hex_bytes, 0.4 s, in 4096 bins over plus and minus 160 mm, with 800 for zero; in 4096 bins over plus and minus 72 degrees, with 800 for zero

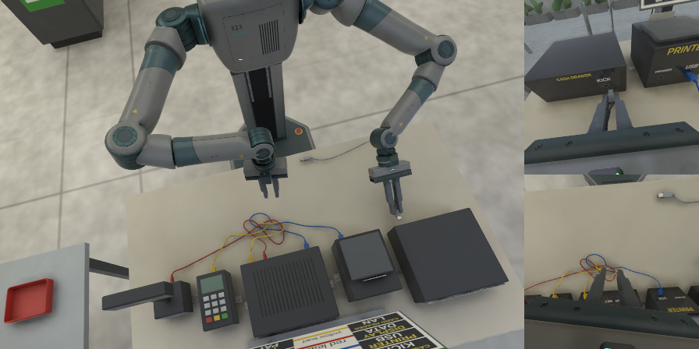R -74 999 375, 4 98 -20, 100 -4 1, 26. L 357 1105 335, 18 57 -80, -98 0 -22, 14. Base. Camera 2010, -10 91 41, 99 10 0

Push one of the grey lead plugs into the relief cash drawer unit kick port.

800800800800800800CC181A7A4878800800800FFF800800800
